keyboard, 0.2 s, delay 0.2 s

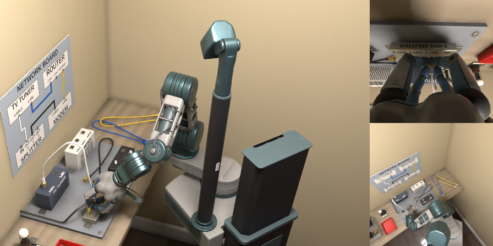R -219 1250 1168, -56 81 14, -73 -41 -54, 13, tips 0 -16 157, 16 0 157, 0 16 157, -15 0 156. Base. Camera 1312, 4 61 79, 100 -7 0

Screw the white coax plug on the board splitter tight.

> e2 x13
